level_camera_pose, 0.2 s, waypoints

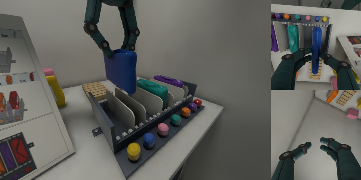R 94 -440 353, -52 50 69, -59 37 -72, 23, tips 0 -21 145, 12 19 146, -12 20 147. L -45 4 228, 0 100 2, -79 1 -61, 17, tips 0 18 145, 12 -17 146, -12 -17 146. Base. Head -5 24. Camera 203, 0 41 91, 100 0 0
R524390338448550569441537428023t500500500i500500500m500500500 L489501307500600502421501439017t500500500i500500500m500500500 B500500500 E500500

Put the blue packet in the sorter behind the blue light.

R523390338448550569441537428023 L490503306501600502420502439003t500484493i500514495m500514495
